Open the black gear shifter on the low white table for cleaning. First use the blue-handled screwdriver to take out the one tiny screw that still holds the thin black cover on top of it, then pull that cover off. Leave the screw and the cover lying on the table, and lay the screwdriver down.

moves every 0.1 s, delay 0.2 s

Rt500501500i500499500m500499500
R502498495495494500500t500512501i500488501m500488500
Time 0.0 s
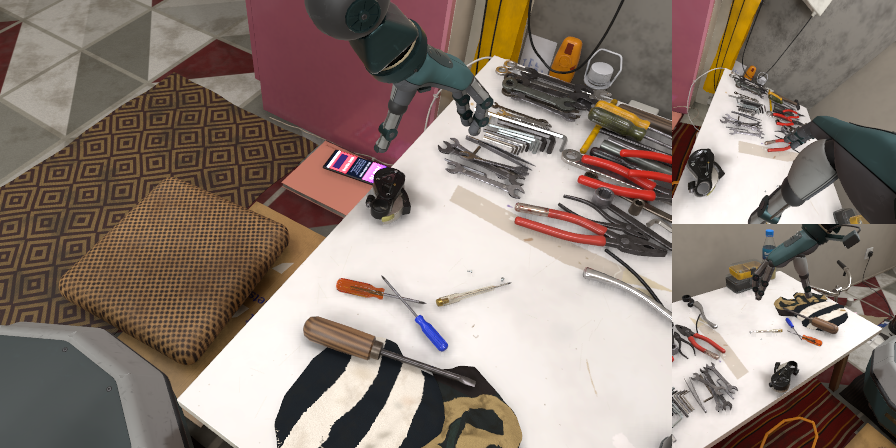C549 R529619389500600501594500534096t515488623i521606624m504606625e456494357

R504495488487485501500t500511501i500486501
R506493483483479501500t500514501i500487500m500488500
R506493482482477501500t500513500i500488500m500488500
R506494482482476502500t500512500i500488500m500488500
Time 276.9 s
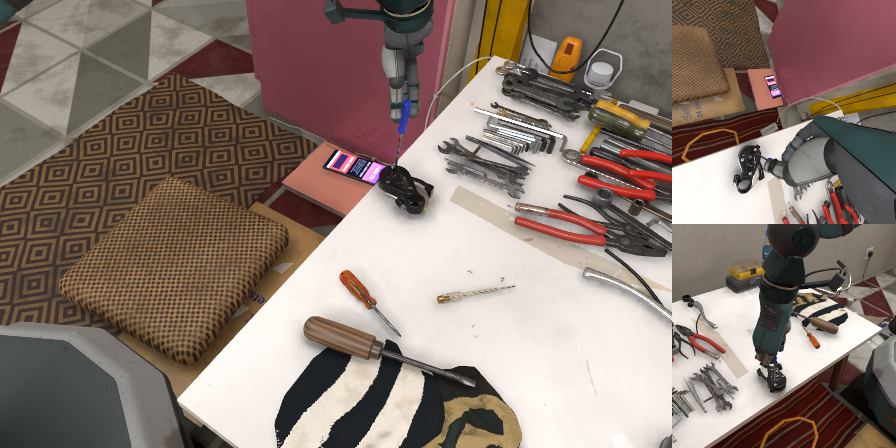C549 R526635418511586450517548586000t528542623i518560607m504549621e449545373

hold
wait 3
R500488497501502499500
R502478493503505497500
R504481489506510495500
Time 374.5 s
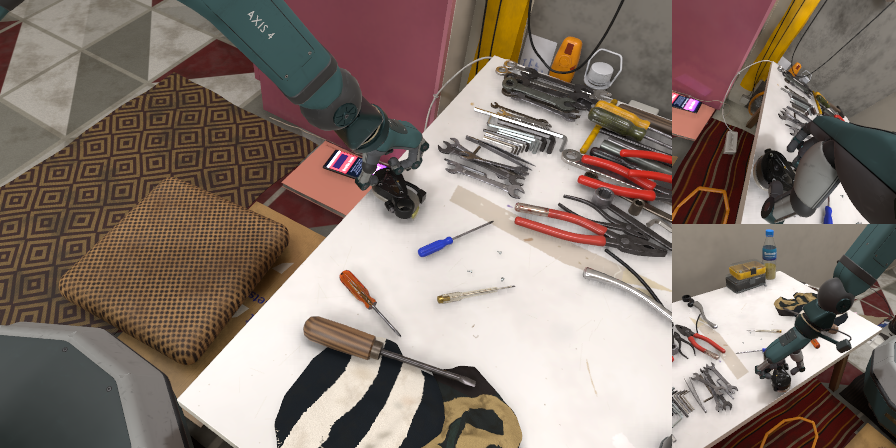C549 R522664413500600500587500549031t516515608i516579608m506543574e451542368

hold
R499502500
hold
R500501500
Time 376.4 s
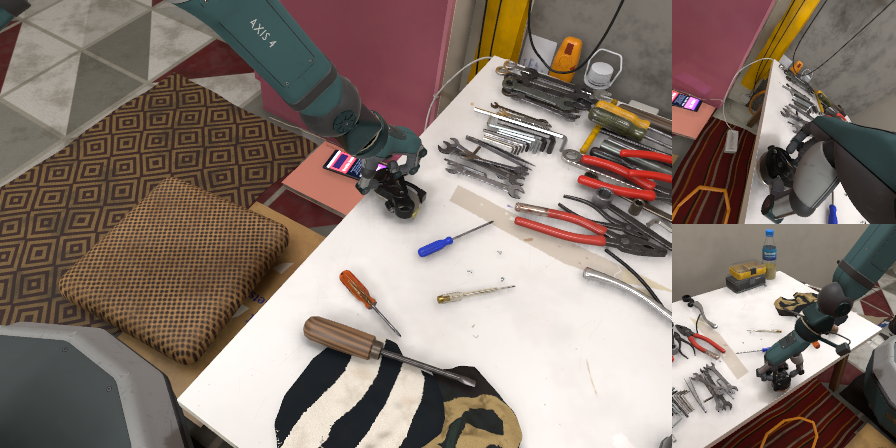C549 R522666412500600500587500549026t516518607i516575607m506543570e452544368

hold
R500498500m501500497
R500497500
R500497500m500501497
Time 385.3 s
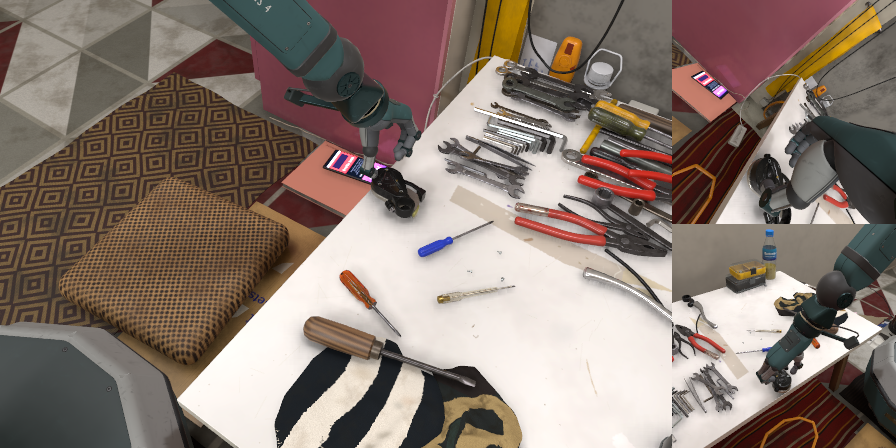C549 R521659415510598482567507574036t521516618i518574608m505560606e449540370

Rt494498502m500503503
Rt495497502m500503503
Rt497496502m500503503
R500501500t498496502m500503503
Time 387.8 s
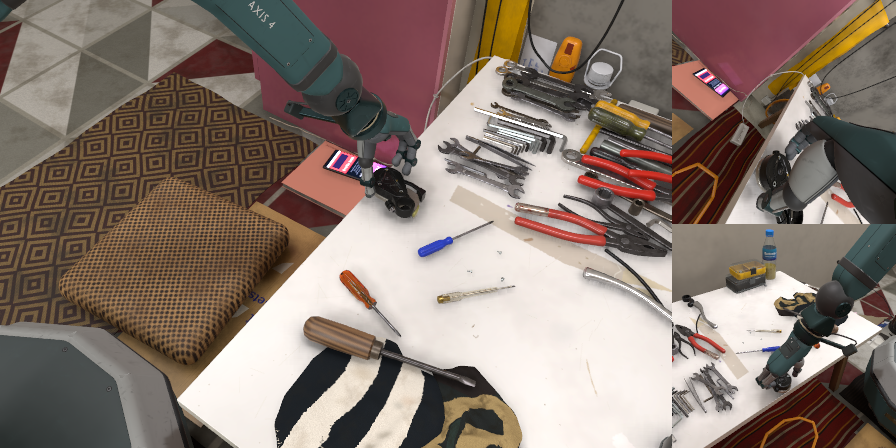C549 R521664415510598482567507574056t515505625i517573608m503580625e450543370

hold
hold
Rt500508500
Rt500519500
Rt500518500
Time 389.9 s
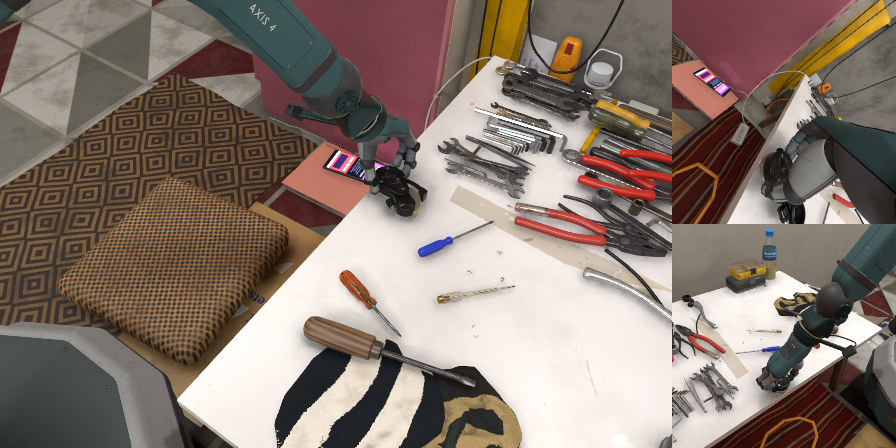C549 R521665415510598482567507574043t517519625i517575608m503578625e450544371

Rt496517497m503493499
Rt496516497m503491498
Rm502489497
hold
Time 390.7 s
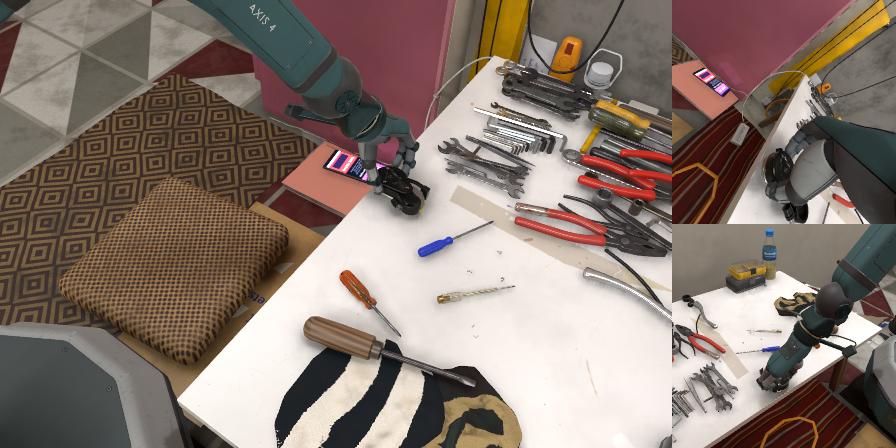C549 R521665415510598482567507574041t511521624i518575608m505578626e450544371

R501500499503505502500
R501500499503505502500
R502500499502505502500
R502500499502505502500
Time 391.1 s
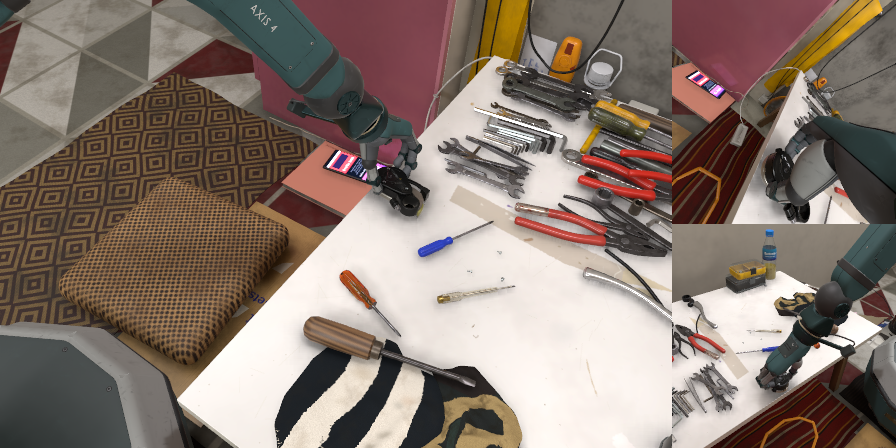C549 R521665415506599485572506569041t511521624i518574608m505579626e450544370

R501500499503505502500
R501500499503505501500
R501500499503505501500t506514498m499497500
R502500499502505502500t509514498
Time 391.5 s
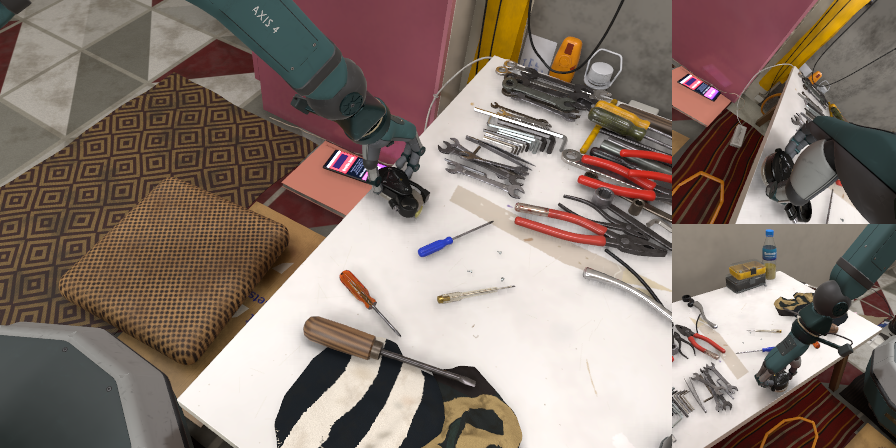C549 R522665415502599488577506563041t511521624i518574608m505579626e451544370

R502500499502505502500t509513498
R501501499503505502500t503509498i499500500m500494499
R500501499502505501500t497507498i500499500m501494499
R500501499501503501500t491506498m500495499
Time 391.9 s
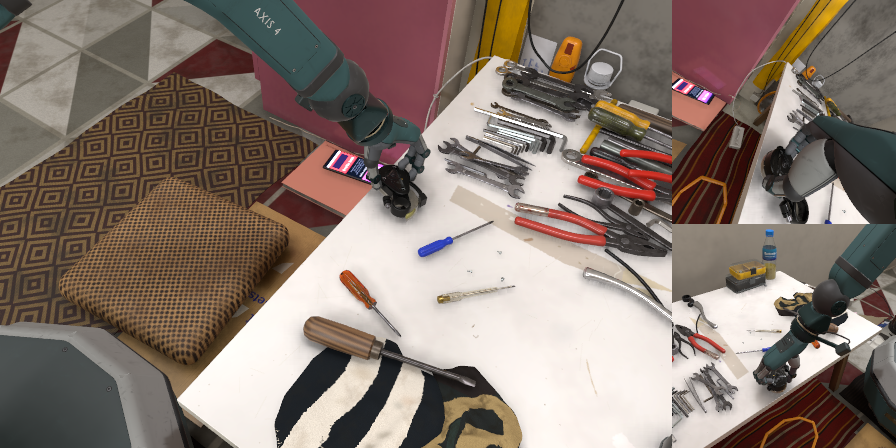C549 R522665414499600492581505558037t520525624i517573608m503582626e451544369

hold
hold
R501500500501502501500
R501500499503505501500
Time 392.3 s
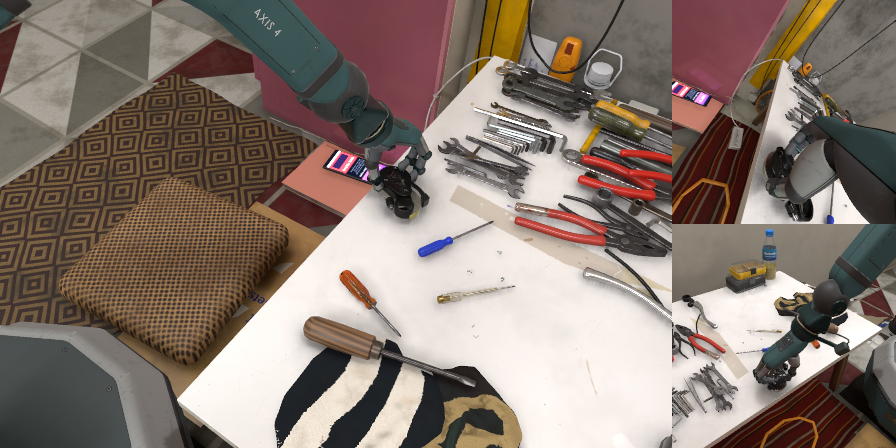C549 R522665414498600494583505555038t514525624i517572608m502582626e451544369

R500500499503506501500
R500500499503505501500t505506499m500495499
R500500498503505501500t508505499
R500500498504506501500t508505499m500496499
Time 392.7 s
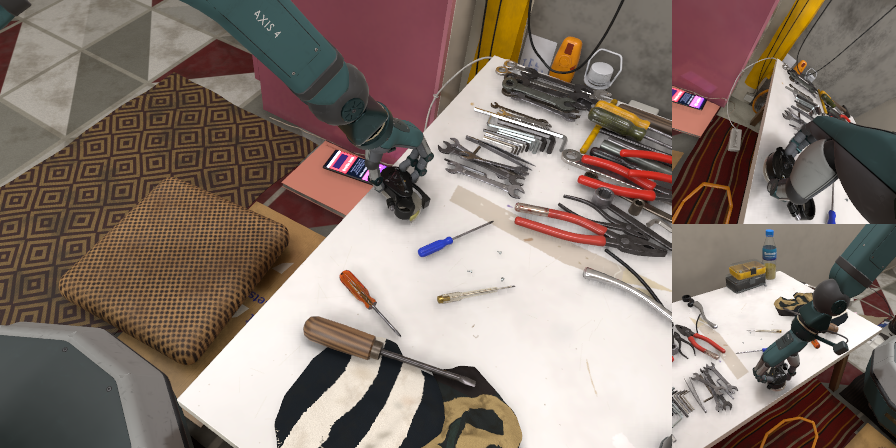C549 R522664414497600498587504550038t511525624i517572608m502583626e451544369

R500500498504506501500
R500500499503506501500t498505499m500498500
R500500499503505501500t494507499
R500500498503505501500
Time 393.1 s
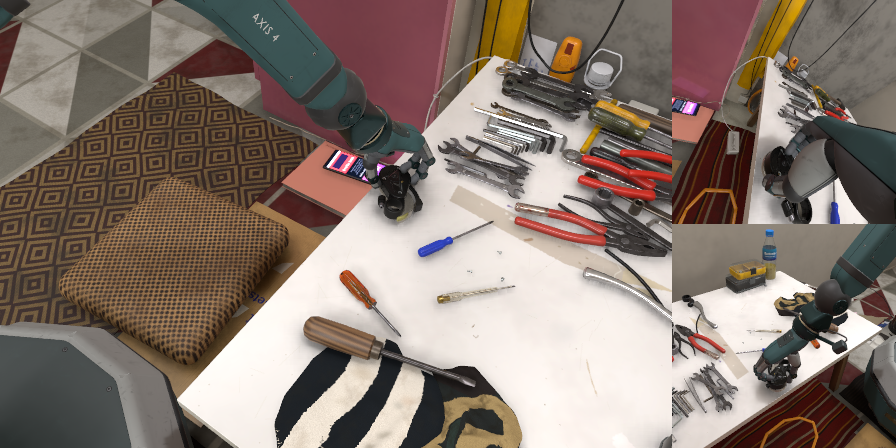C549 R522664414495600503590503544037t520526624i517572608m502582626e451544368

hold
hold
hold
Rt502485500m499510500
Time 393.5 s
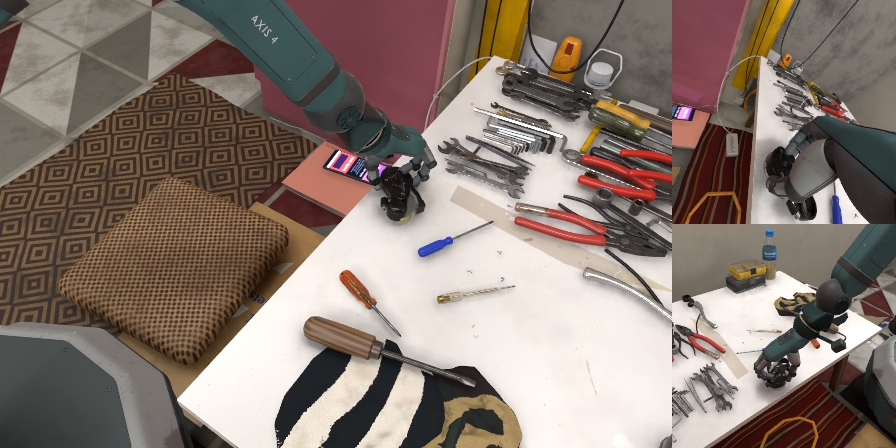C549 R522664413494600507592502538036t515527624i517572608m501585626e452543368

Rt504484500m499511500
Rt505482500m500511500
Rt500492500m502503499
Rt497500500m503498499
hold
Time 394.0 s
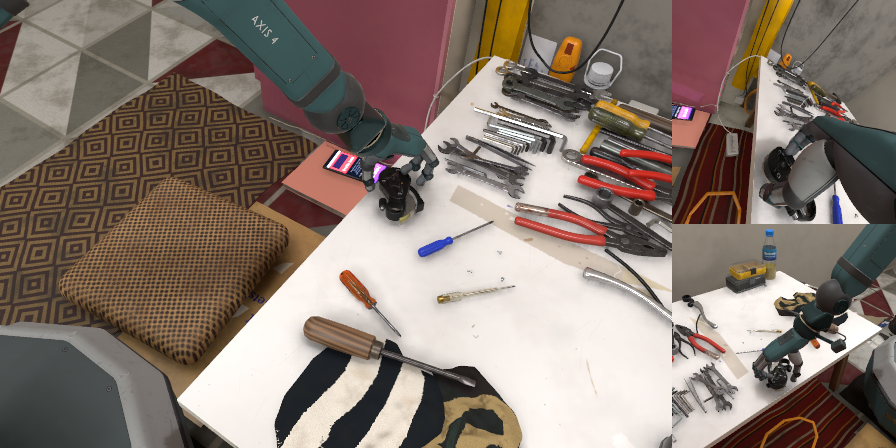C549 R522664413494600507592502538056t518513624i517572608m500595626e452543368

Rt498503500m502498500
hold
Rm501499500
hold
hold
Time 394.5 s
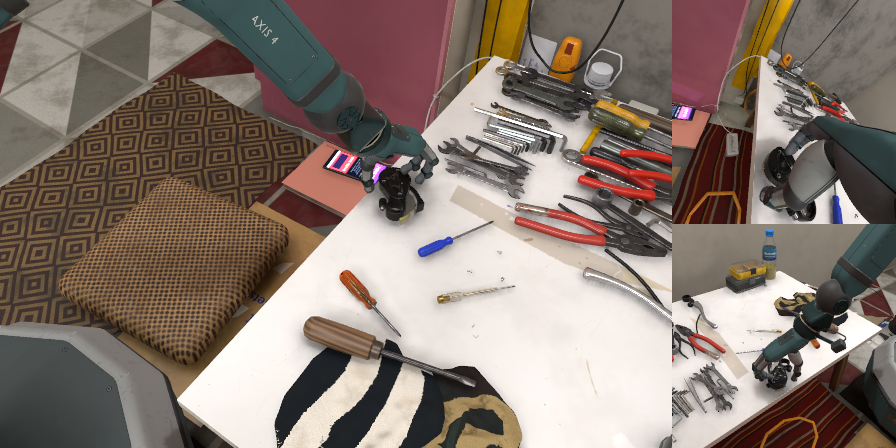C549 R522664413494600507592502538055t515513624i517572608m503593625e452543368

R500494500
R500487500
R501484501500498498500
R501485501499496497500
R500491500
R500496500499499499500
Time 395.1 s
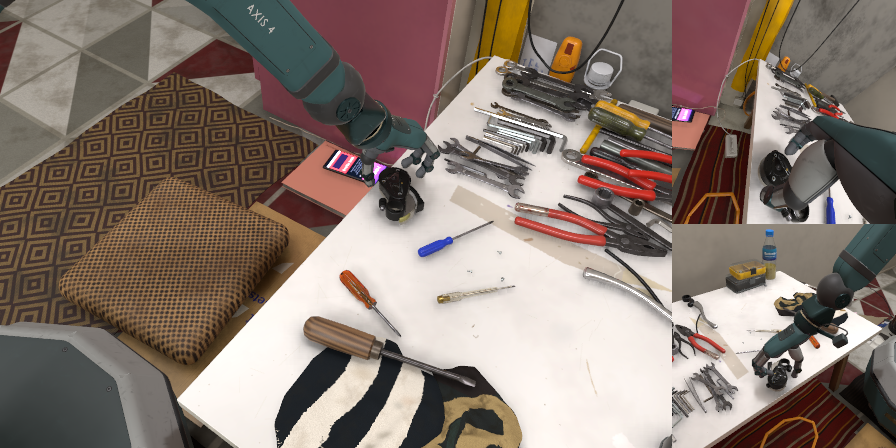C549 R522661413495600507592502538055t515513624i517572608m503593625e450540367

hold
hold
R500500500500500500500t500492500i498514514m502459477
Rt500476500i497531517m503451449
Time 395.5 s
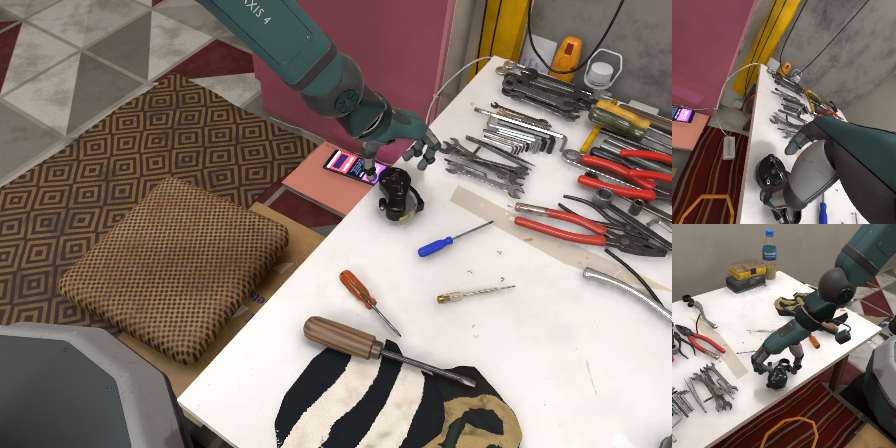C549 R523658413497600506591500542055t515513624i517572608m503593625e449539367

Rt500476499i498533510m501463452
Ri499518501
Ri500505499m501499493
hold
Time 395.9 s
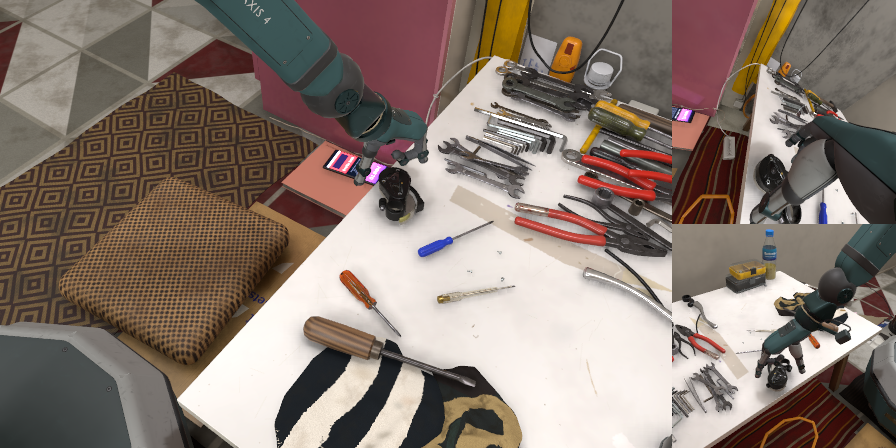C549 R523658413497600506591500542069t515490624i515604624m506544578e449539367

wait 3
R500501500t500512502i500488502
hold
R501501500501501500500t500513501i500487500
R501501500t500509496i500489492
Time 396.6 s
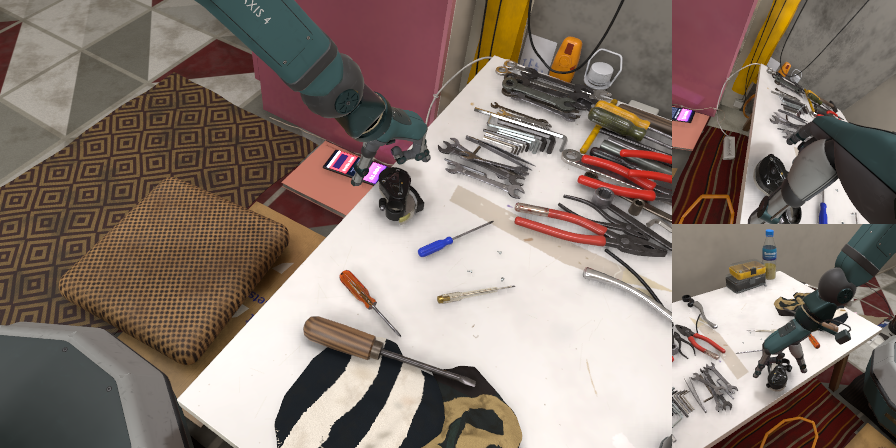C549 R523658413497600506591500542068t515490624i515603625m506544574e449539367

R501501500501501499500t500509492i500488487
R501501500501501499500t500511485i501491485
R500501500501501500500t500509486i500497492
R500501500501501500500t500504491i501499495
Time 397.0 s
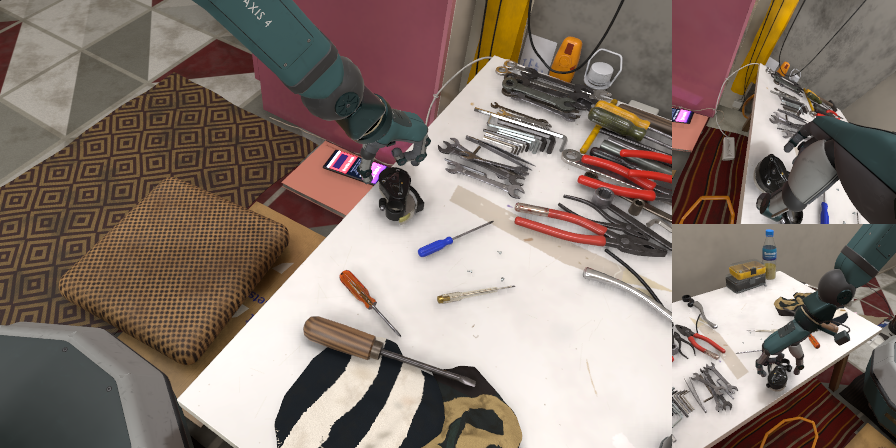C549 R523659413498600507591499541042t515506622i515583618m506544574e450539367

R500501500501501500500t500501498i500499500
R501501500501501500500t500503500i501496499m500500498
R501501500501501499500t500500499i500500499m500499500
R501501500501501499500
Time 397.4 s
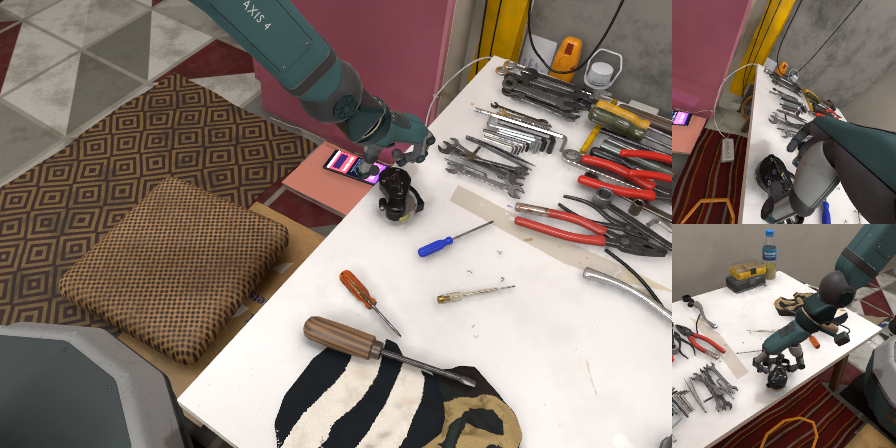C549 R523659413498600508592498539032t516515609i516579609m506544574e450540367

R500501500501501500500t500499499m500500501
R501501500501501500500
hold
R501501500501501500500
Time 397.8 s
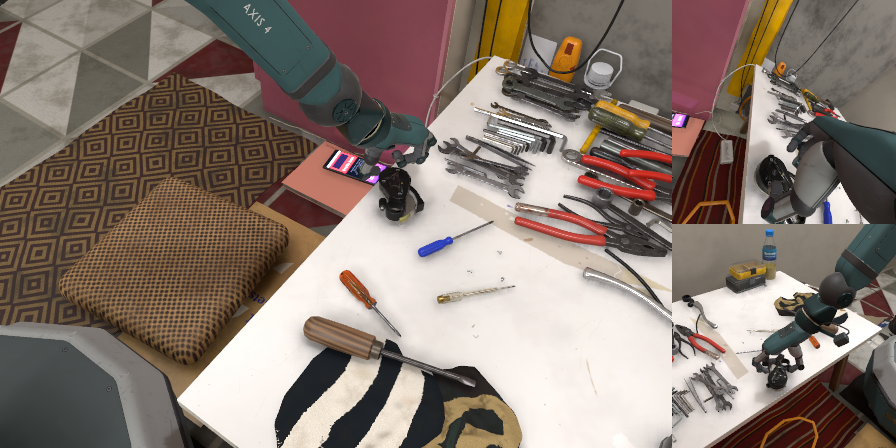C549 R523659413499600510592497538031t516515608i516579608m507543574e450540367

R500501501
R500502500501501499500
R500501500
hold
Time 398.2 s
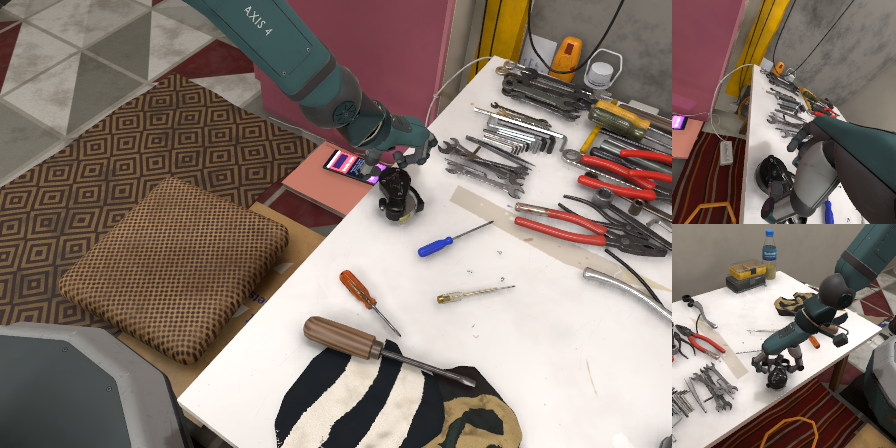C549 R524660414499599511593497536031t516515608i516579608m506544574e450540367

hold
R500504500
R500509500
R500511500
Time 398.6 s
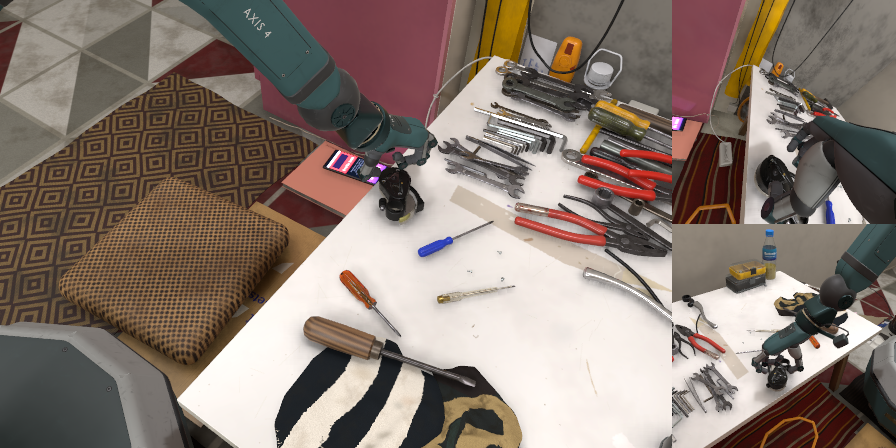C549 R524660414500599512593496536031t516515608i516579608m506544574e450541367

R500509500500500500500
R500506500
hold
hold
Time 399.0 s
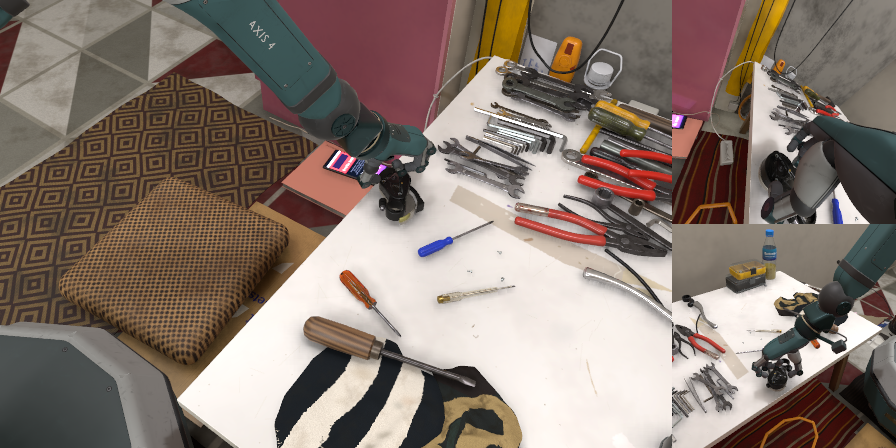C549 R524664414500599512593496536031t516515608i516579608m506544574e452543368

hold
R500500500
R500501500500500501500
R500501500499500501500
R500501500499500501500
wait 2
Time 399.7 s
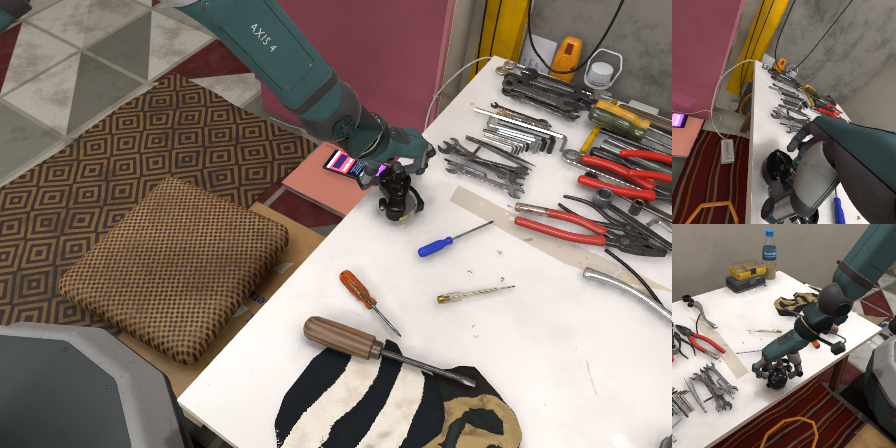C549 R524665414499599511593497536031t516515608i516579608m506544574e452544368

hold
Rt501504499i501495500
hold
Rt501504499
Rt500501499i500499499
Rt500503499i500497499m500500498
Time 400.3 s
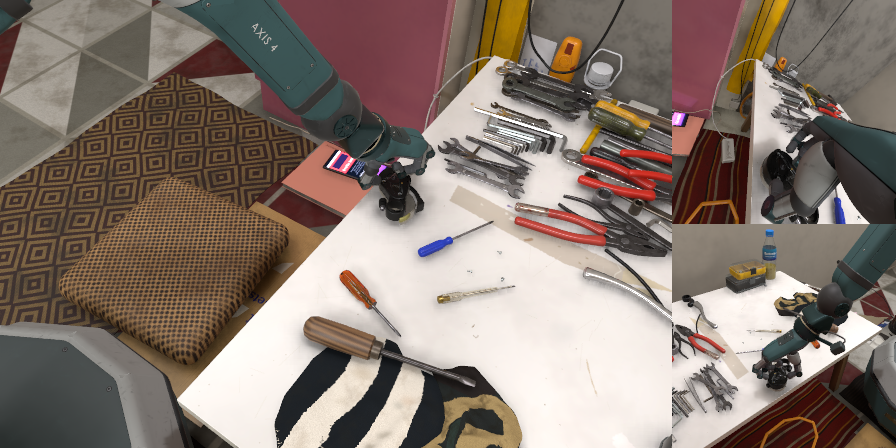C549 R524665414498599511593498536028t516517607i516577608m506544574e452544368

Rt500504499i500496498m500500497
Rm500500497
Rm500500497
Rm500500497
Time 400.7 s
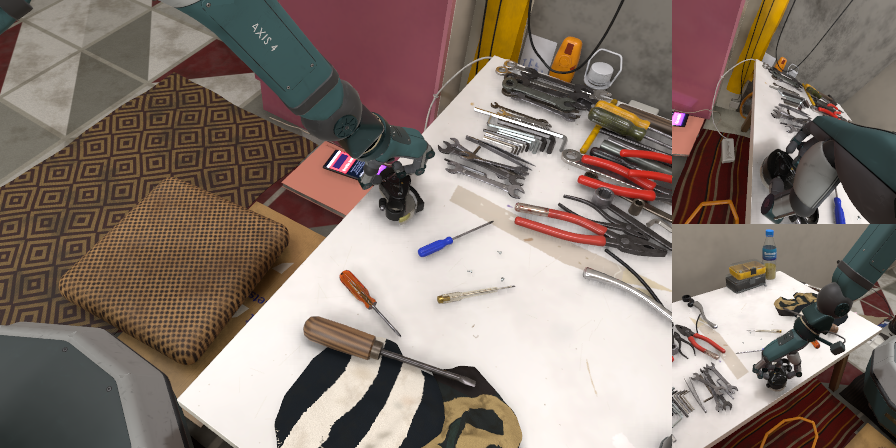C549 R524665414498599511593497536027t516518607i516576608m507544573e452544368

Rm500500497
hold
Rm500500497
hold
hold
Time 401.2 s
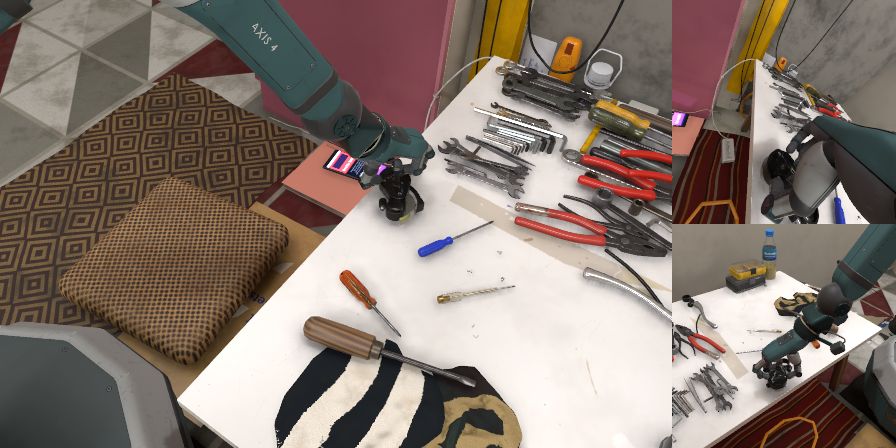C549 R524665414498599511593497536027t517518607i516576607m507544568e452544368

R499498500m500501498
R499496500
R500495500
R500495500
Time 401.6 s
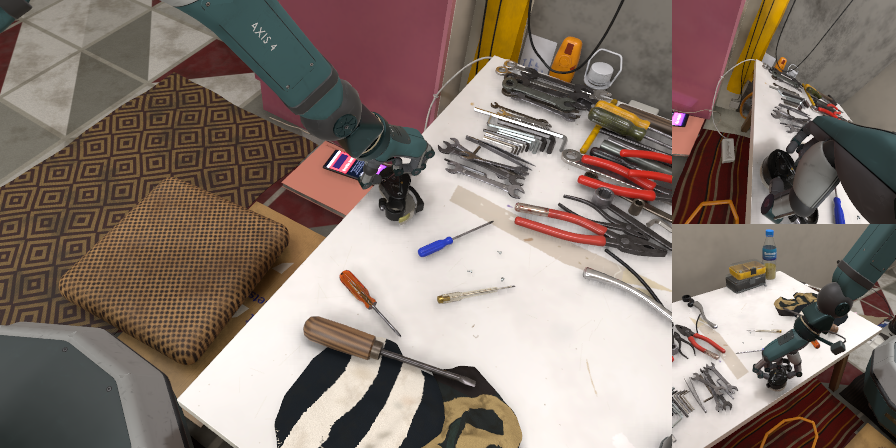C549 R524665414498599511593497536027t517518607i516576607m507544565e452544368

R500495500
R500495500
R500495500
R500495500
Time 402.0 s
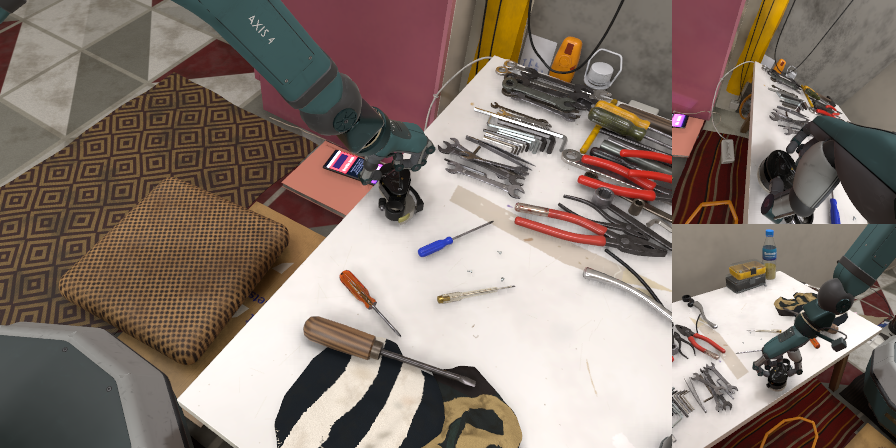C549 R524663414498599511593497536027t517518607i516576607m507545565e451542367

hold
hold
hold
R495493488500502500500
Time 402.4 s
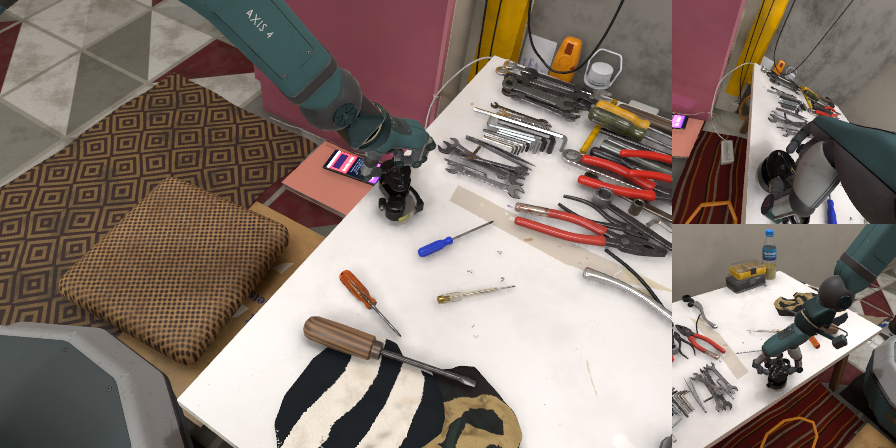C549 R524661414498599511593497536027t517518607i516576607m507545565e451541367

R490488475500503500500
R487489467500504500500
R486497465500505501500
R485502463500505501500
R485505464500505500500
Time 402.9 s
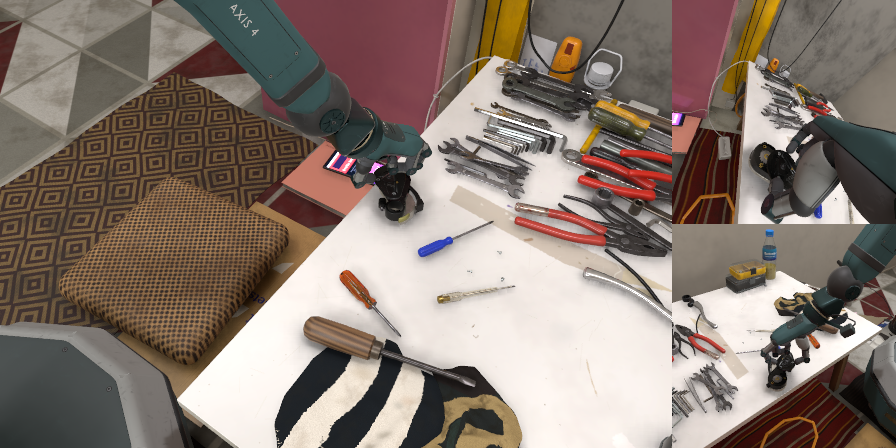C549 R520658405499599511594497533027t517518607i516576607m507545565e449535363

R488515470499504500500
R491524477499503500500
R495526487
R498520494
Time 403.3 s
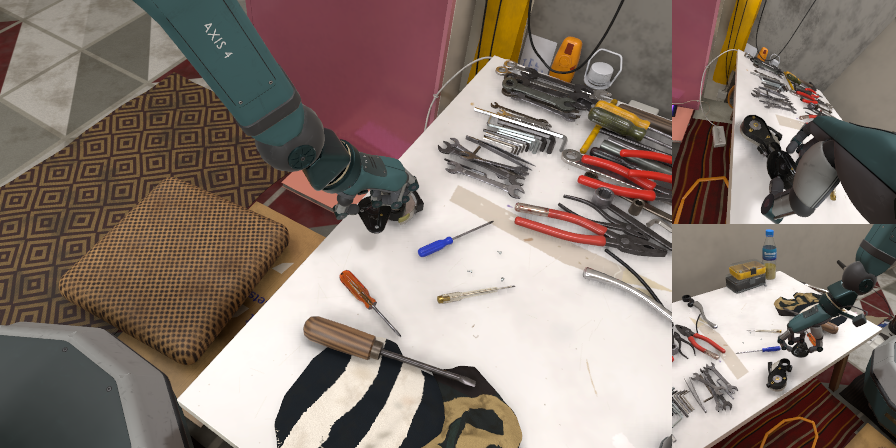C549 R514659392500599512596497526027t517518607i516576607m507545565e449532358

R500514498
R500510499
R501508500
R500507500
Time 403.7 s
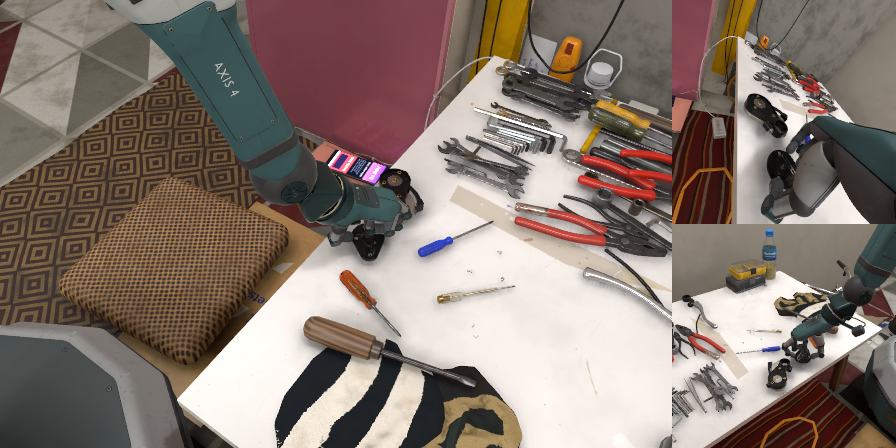C549 R512669388500599511597497525027t517518607i516576607m507545565e453537358

R500504500
R500501500
Rt499504499
hold
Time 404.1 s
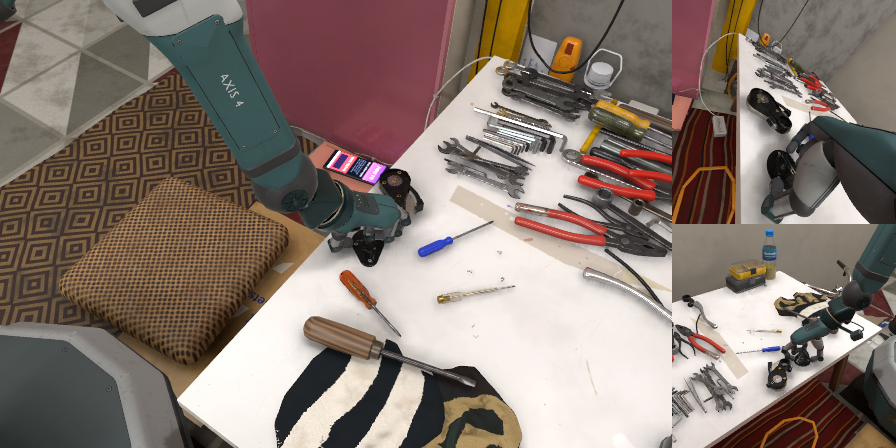C549 R513672388500599511597497525027t517518607i516576607m507545565e454540358

Rt499503499i501497499
Rt500501500i500499500
Rt500499500i500501500
Rt500498501i500502500
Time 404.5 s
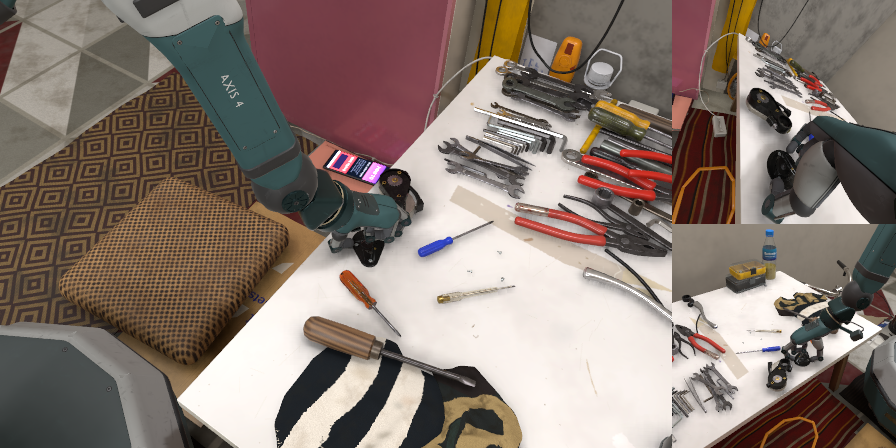C549 R513672388500599511597497525027t516518607i516576607m507545565e454540358

Ri500502500
Rt500499500m500499504
Rm500500506
Rm500500506
